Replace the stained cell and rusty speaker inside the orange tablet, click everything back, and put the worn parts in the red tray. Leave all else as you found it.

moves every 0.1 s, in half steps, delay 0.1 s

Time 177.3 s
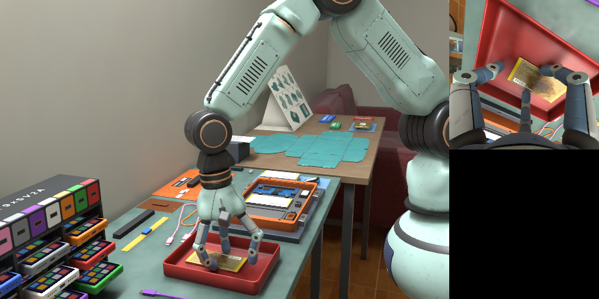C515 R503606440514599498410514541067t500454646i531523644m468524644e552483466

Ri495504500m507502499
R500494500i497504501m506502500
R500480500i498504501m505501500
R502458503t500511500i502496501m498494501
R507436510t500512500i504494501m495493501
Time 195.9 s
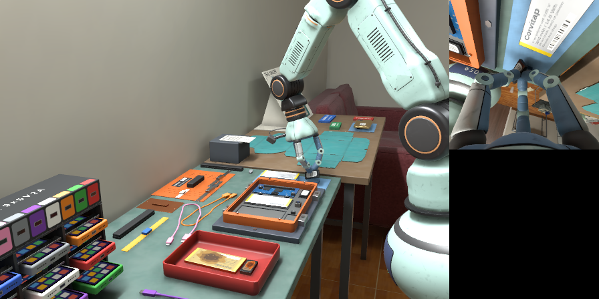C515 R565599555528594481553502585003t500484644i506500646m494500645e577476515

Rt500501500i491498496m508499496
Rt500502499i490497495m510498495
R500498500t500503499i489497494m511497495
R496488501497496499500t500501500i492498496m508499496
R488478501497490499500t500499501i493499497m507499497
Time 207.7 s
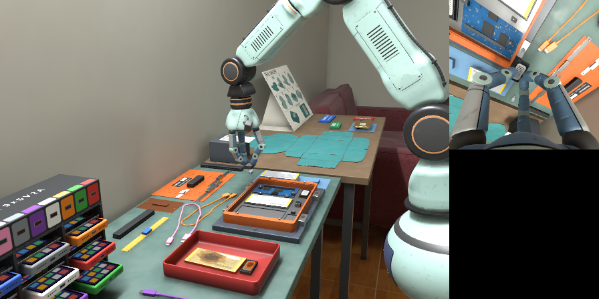C515 R518589538506600498408506538007t500478647i506503646m495503647e572472499

R535500396
R535500396500500500500
R535500396
R536500393
R535502396499500498500
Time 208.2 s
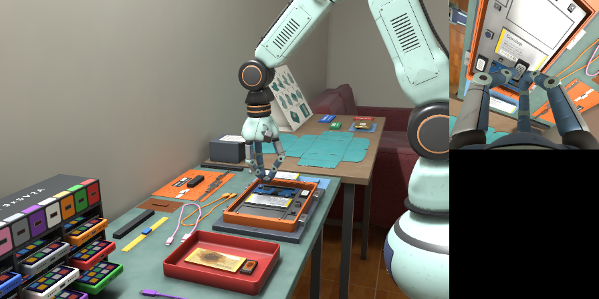C515 R527589509506600499408506538007t500478647i506503646m495503647e583464487

R533506400
R530512409
R521528435
R513542459
R505544479
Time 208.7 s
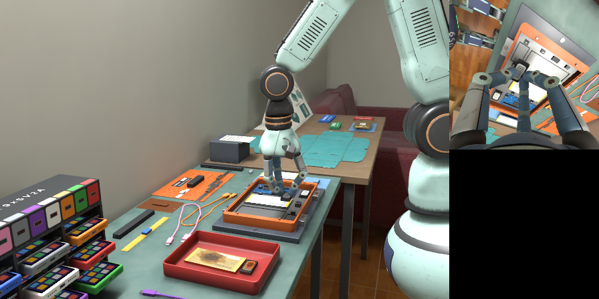C515 R535593487507600500408506538007t500478647i506503646m495503647e585463483

R502536492
R500522500
hold
R500500500
R500498500501500502500
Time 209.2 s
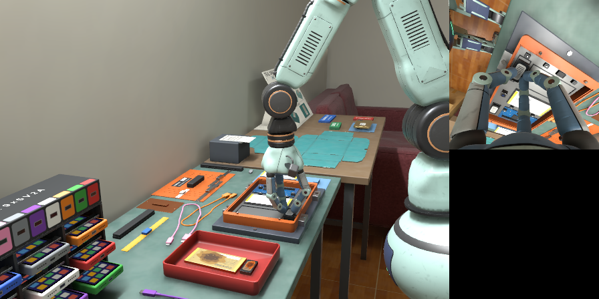C515 R536600485507600499408507538007t500478647i506503646m495503647e581465484

hold
hold
R499506498499500506500
R499510498499500513500
R500510500500500510500
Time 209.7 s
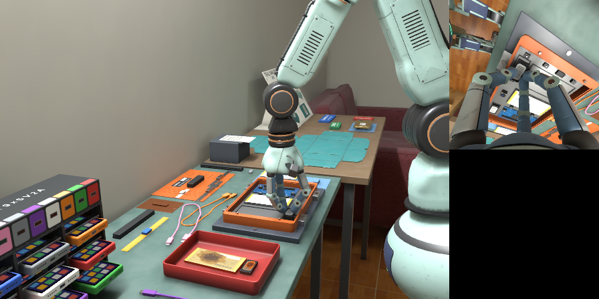C515 R536600485503600499407503538007t500478647i506503646m495503647e582464484

R500508500501500504500
R503506501
R503502501
hold
R501504502501500497500
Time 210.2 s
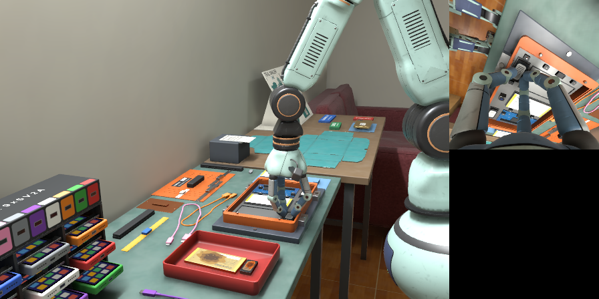C515 R536602485500600499407500538007t500478647i506503646m495503646e582464484

R499506503502500492500
R498506501502500489500
R498508501500500493500
hold
hold
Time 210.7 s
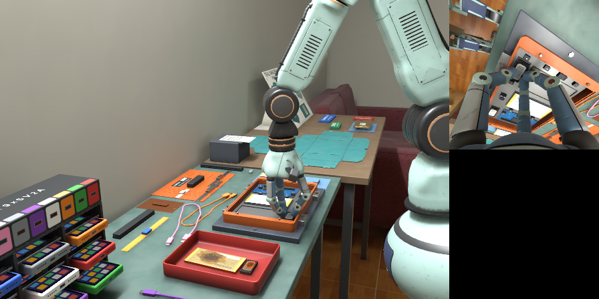C515 R536602485506600499408505538007t500478647i506503646m495503646e579466484

R500504500m515492490
Rt500510496i492496494m509495493
Rt500506498i503502498m497502498
Rt500503500i510506501m489506500
Ri510506501m489506501
hold
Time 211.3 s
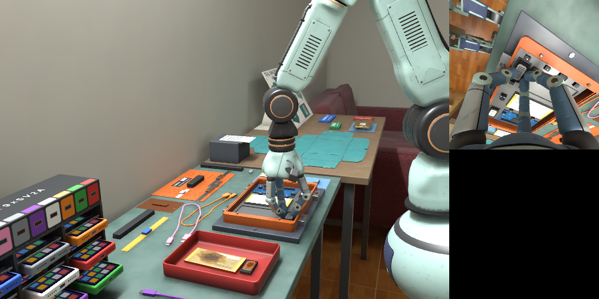C515 R536602485506600499408506538015t500479647i511506645m489506645e579466484

Rt500502500
Rt500503500
hold
hold
R498498501t500503499
R498494501i496498500m504498500
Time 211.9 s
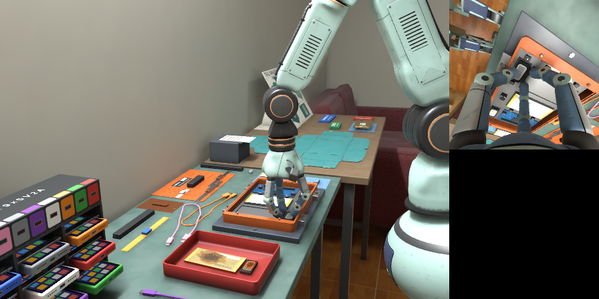C515 R536602485506600499408506538024t500479647i517510646m483510647e579465484

R503494501501500502500t500502499
R508496497502500503500i496498500m504497500
R510500493502500506500i496497500m504497500
R512500492500500507500i496497500m504497500
R512500492499500506500i496497500m505498500
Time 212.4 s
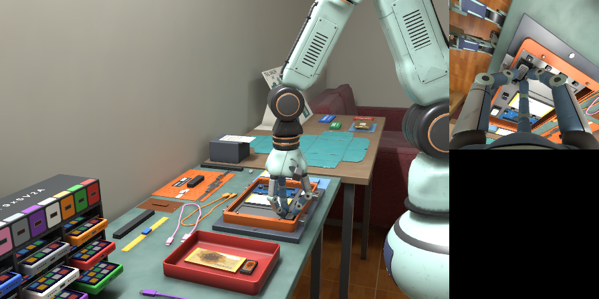C515 R538601484502600500408502538012t500483646i511506647m489506647e583464483

R509500496499500503500i496498500m505498500
R506502498i496498500m505497500
R503504498i495498500m505497500
R503508498500500500500t500497502i498499499m502499499
R502512499t500507498i486492491m515492490
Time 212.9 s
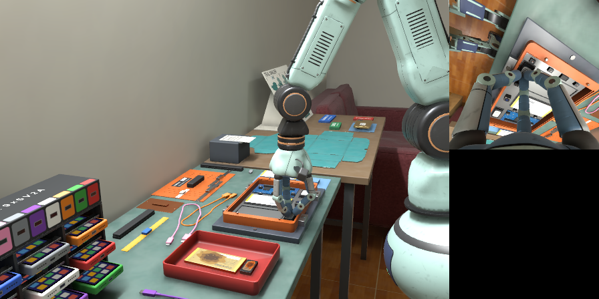C515 R539601483500600500407500538002t500487644i507503647m494503647e584464483

R502518499t500520489i471484474m530483473
R502520499t500530478i460479455m540478454
R504524499t500525482i465482463m535481462
R504528499t500496504i500502502m499502502
R504532499t500495504i501502503
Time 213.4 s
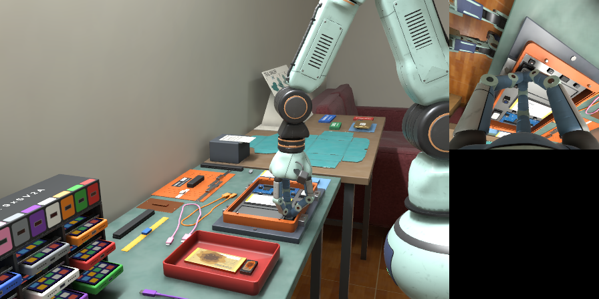C515 R538602483499600500407499538000t500491643i505500644m495500644e582464483

R504534499m498502503
Rt500497503
Rt500498503m500501503
Ri500502503
Rt500499502i504504502m496504502
Rt500500502
hold
R498532501t500501499i494497497m506496497
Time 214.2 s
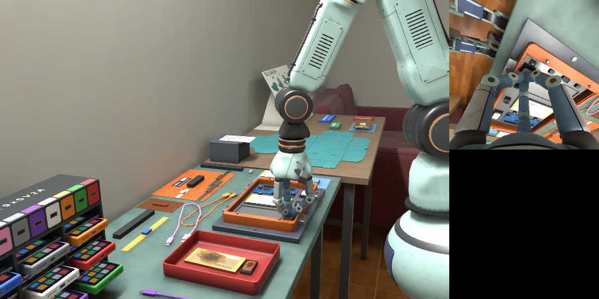C515 R539602483500600500407500538000t500493643i506504643m494504643e582464483

R498518501t500515490i476486481m524486481
R498502501t500521485i470482473m530482473
R500488500t500514491i479488483m521488483
R500478500t500497499i498500497m501500497
R501476502t500485503i513509503m487509503
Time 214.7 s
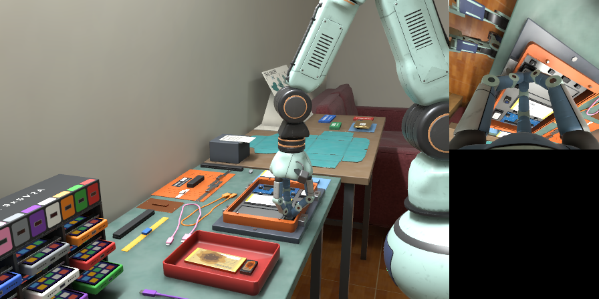C515 R539601483500600500407500538000t500492643i505502643m495502643e585463483

R498482501t500485504i515510504m485510504
R498490501
hold
Ri502501500m498501500
hold
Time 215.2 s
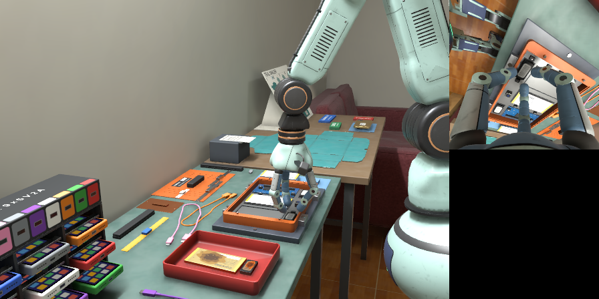C515 R539598483500600500407500538030t500477647i520512647m480512647e587462483

R500498500
R501486502
R503474508t500494500i505503500m495503500
R507468534t500483500i515509500m485508500
R509472562499500498500i514508500m486508500
R510484585
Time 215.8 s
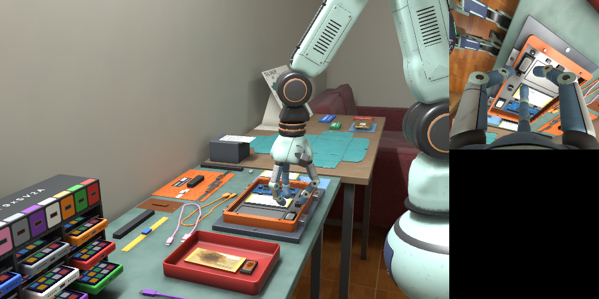C515 R540592488500600500407500538051t500466647i528516647m472516647e594461483

R512496599501500497500
R514500602
R514500602499500496500
R515500604
R514502602502500496500
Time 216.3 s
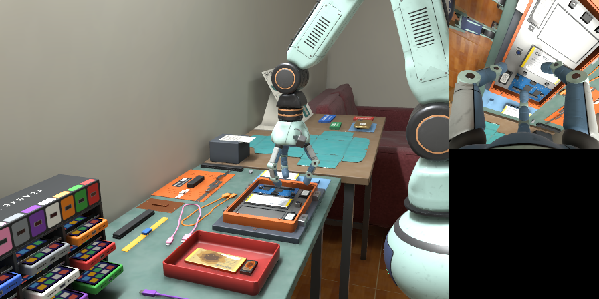C515 R544590517503600497408504538064t500460647i535520647m465520647e590462487

R514502605502500496500
R512500603
R514500605501500497500
R514502602501500494500
R515504599
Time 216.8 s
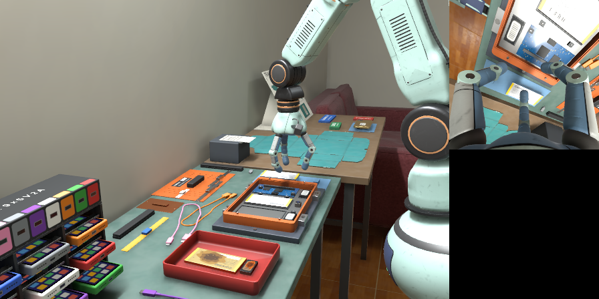C515 R547590545506600497408506538064t500460647i535520647m465520647e583467499

R512508591501500497500
R510520571
R507534546
R503538522502500499500
R498532508
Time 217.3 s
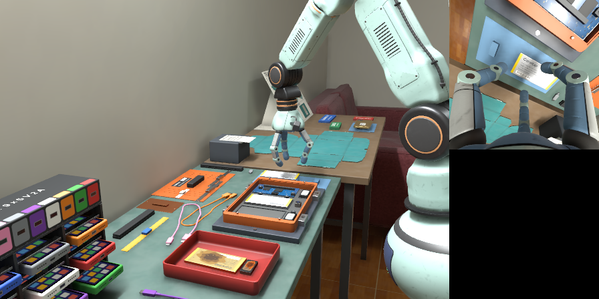C515 R550596561507600496408508538064t500460647i535520647m465520647e578473511

R498518501
R500506500
hold
hold
R498512497500498500500
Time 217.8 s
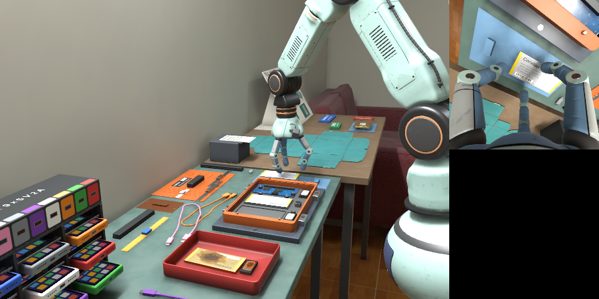C515 R550599562507600497408508538064t500460647i535520647m465520647e577474512

R495522496
R496524498500498500500
R497518499
R499510498
R499504498
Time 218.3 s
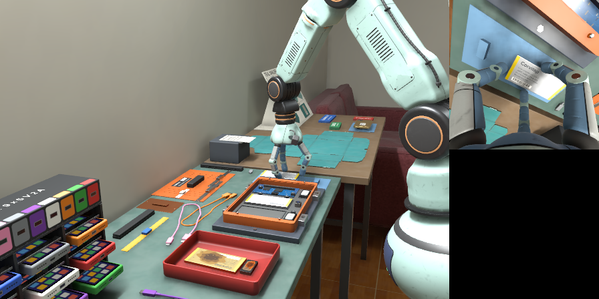C515 R549604561507600497407508537064t500460647i535520647m465520647e575476514

hold
Rt500505500i496498500m504498500
hold
Rt500505500i496498500m504498500
Rt500501500i499499500m501499500
Rt500505498i492496498m508496498
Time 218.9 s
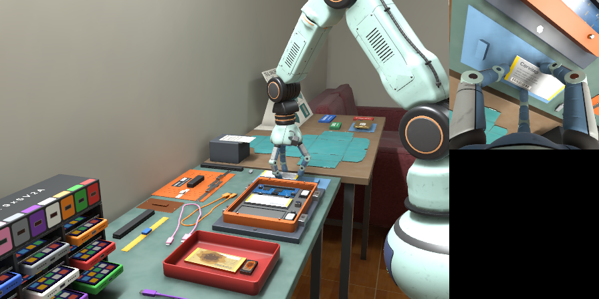C515 R549604561507600497407508537058t500465647i533519647m467519647e575476514

hold
Rt500505499i492496498m508496498
Rt500504499i492496498m508496498
Rt500504500i491496498m509496498
Rt500503499i489496497m511496497
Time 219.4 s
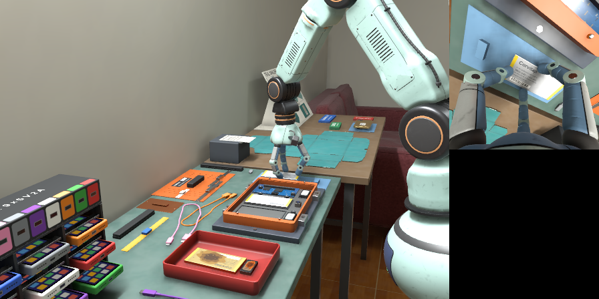C515 R549604561507600497407508537049t500472645i531515646m469515646e575476514

Rt500503499i488496497m512496497
Rt500503499i487496497m513496497
Rt500503499i486495496m514495496
Rt500503499i485495495m515495495
Rt500492503i497502501m503502501
Ri496503501m504503501
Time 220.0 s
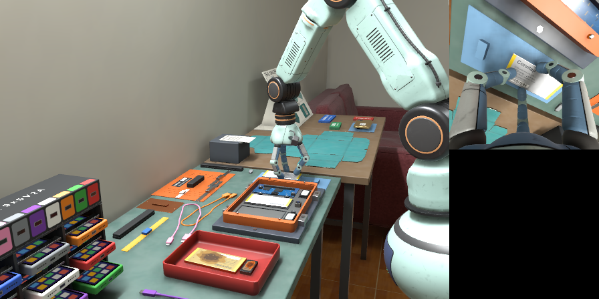C515 R549604561507600497407508537047t500472645i531513646m469513646e575476514

hold
Ri495504500m505503500
Ri494504500m506504500
Rm507504500
Ri493504500
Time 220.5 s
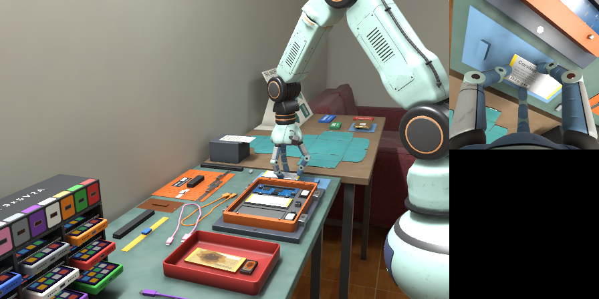C515 R549604561507600497407508537051t500468647i531516647m469516647e575476514

R498502501m508503499
R498500501i492503499
R498496501i491502498m509502498
R500490500
R500482500i490500498m510500498
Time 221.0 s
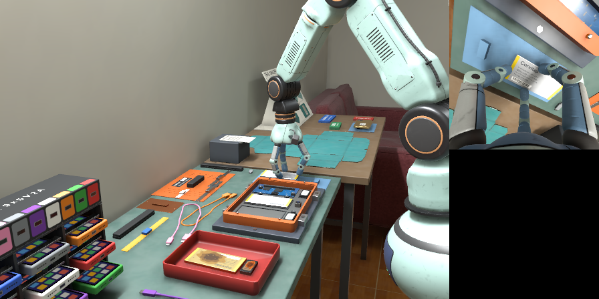C515 R549602561507600497407508537054t500468647i531519648m470519648e576476513

R500478500i490498497m510499497
R498478501i489497497m511498497
R500480500i488497497m511497497
R500488500i488497497m512497497
Ri487496496m513496496
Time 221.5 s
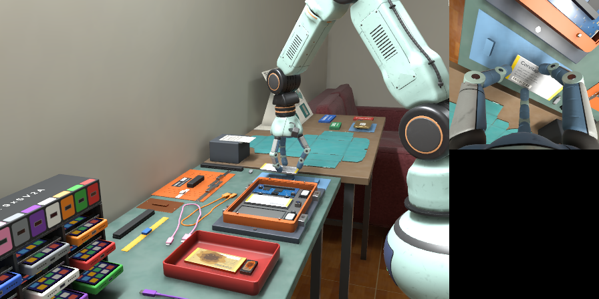C515 R549598561507600497407508537053t500468647i530519648m470519648e577473511

Rm513496496
Ri486495496m514496496
Ri486496495m514496496
Ri485496495m515496496
Rm515496495
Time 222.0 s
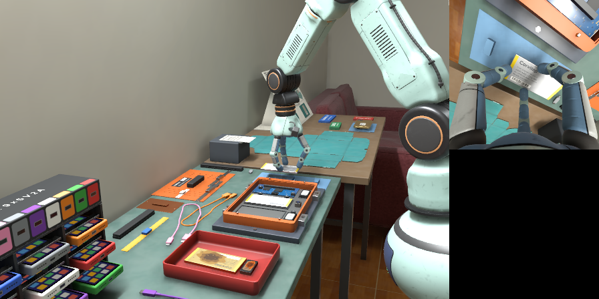C515 R549598561507600497407508537052t500468647i530516647m469517647e577474511

Ri484497495m516496495
Rm517496495
Ri483497495m518497495
hold
Ri482497494m519497494
hold
Ri481497494m520497494
R499488498m521497494
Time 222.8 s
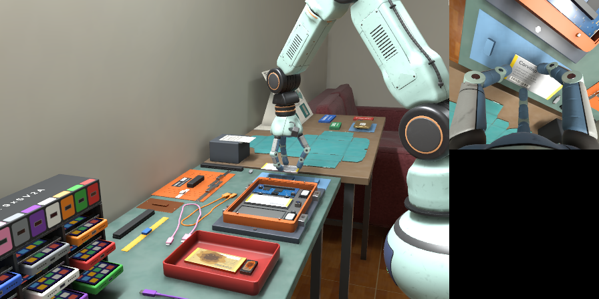C515 R549598561507600497407508537051t500468647i530516647m469516647e577474511

R499470496i480497494m521497493
R494460473m522497493
R482460442i479497494
R474472416i478497493m523497492
R470488399
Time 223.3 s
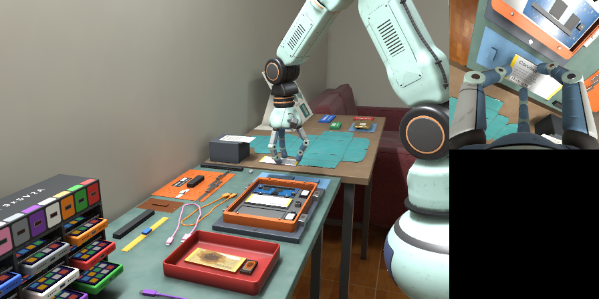C515 R545589550507600498407508537052t500468647i530516647m469516647e581468501

R468498393499502498500i477497493m524496492
R468500393
R467500392i476497492m525496491
R467500392m525496491
R467502392i475496491m526496491
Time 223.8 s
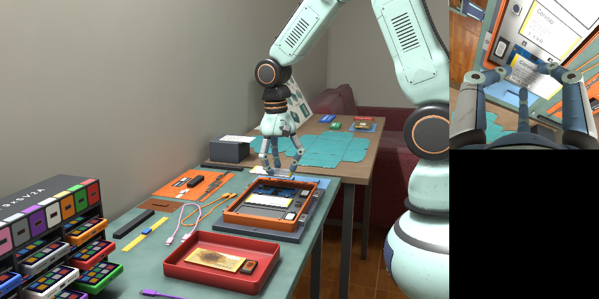C515 R537589521508600498408508537052t500468647i531516647m470516647e584464490

R467502392498502501500
R468504393i474496491m527496491
R469506398i473496491m527496490
R473518419i473496490m528496490
R482536445i472496490
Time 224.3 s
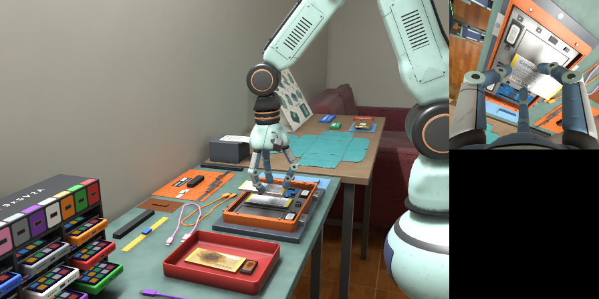C515 R528592493508600498408508538052t500468647i531516647m470516647e582464485

R489544469m529496490
R495540486i471496489m529496489
R499526496m530496489
R500510500i470496489
Ri470496488m530496488
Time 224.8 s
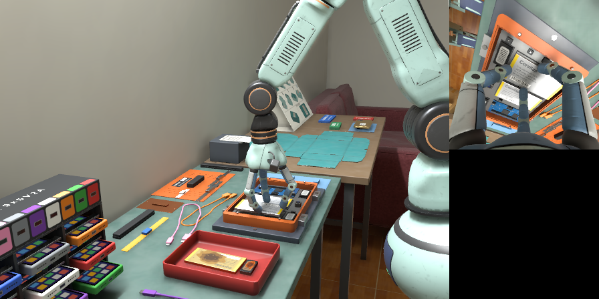C515 R527599490508600498408508538052t500468647i531516647m470516647e575467485

Ri469496488m531496488
R500500500
R500506500497500499500i468495487m532496487
R502512499493500500500
R500512500i467495486m533496487
R500508500
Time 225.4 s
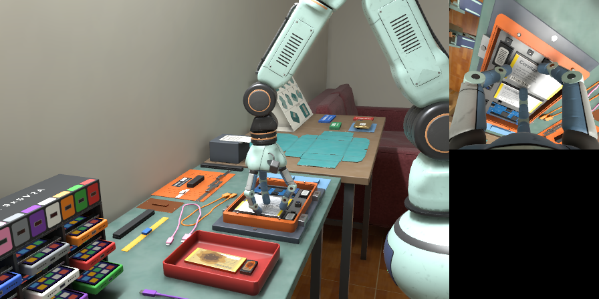C515 R527601490508600494408510538052t500468647i531516647m470516647e574468486

R498504501i466495486m534496486
R498502504i466494485
R498502504
R498504501503500501500i465494485m535495485
R497506499503500498500i465494484
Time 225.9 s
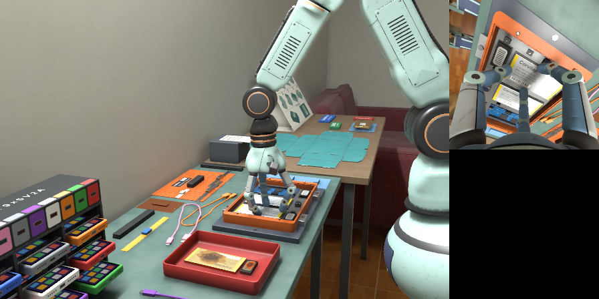C515 R527602491508600495408509538052t500468647i531516647m470516647e573469486

R497508499499500491500i464495484m536495485
R498514501494500487500m536495484
R498518501494500487500i463495484m537496484
R500522500495500489500i463496483
R502528499i462497483m537497484
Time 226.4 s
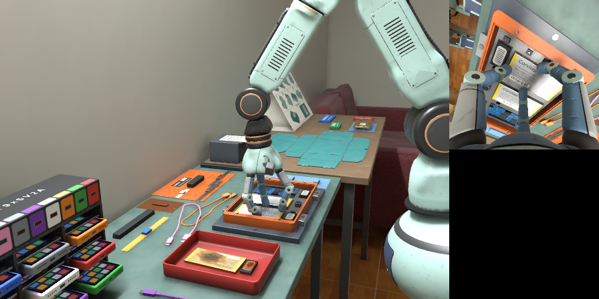C515 R526602491515599493409516538051t500468647i531514646m470514646e569471487

R503532498499500496500i461497483m538498484
R504534499
R506534498i460498485m539499486
hold
Rm540500487
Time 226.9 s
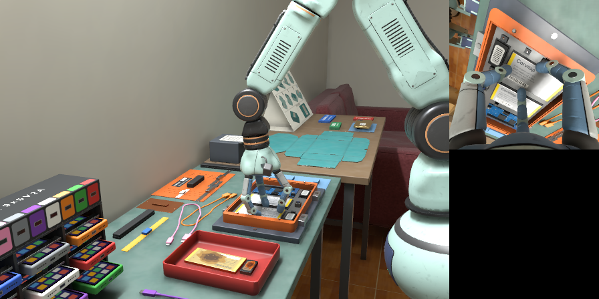C515 R526603491514599493409516538050t500468647i532512645m469512645e568471487

Ri459499486m540501487
Ri458500486m541501487
R508526497m541502487
R508514497t500496500i461503488m538505489
R505508497t500488500i467508491m531510492
R503506498i468510490m530511491
R500506500i469510490m528511491
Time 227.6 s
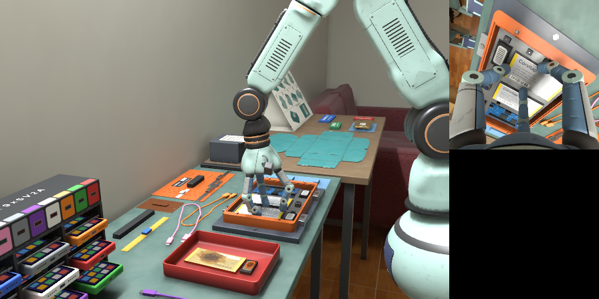C515 R527602491516598493409518538059t500458647i531517647m470517647e569471487

R498506501i471509490m526510491
R494504502i472509490m525510491
R494502502i473508490m524510491
R492496503i475508491m522509492
R492490503i476508491m521509493
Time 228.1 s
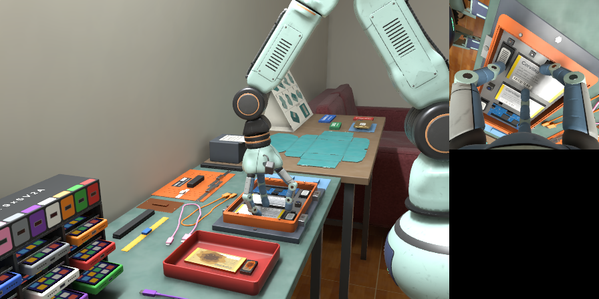C515 R528601490518598492409520537064t500456647i531522647m470522647e569471487

R491480504i478507492m520508493
R493472505i478507492m520508493
R498478501i505501501m496500501
Ri521497506m480495505
Ri523496506m479495505
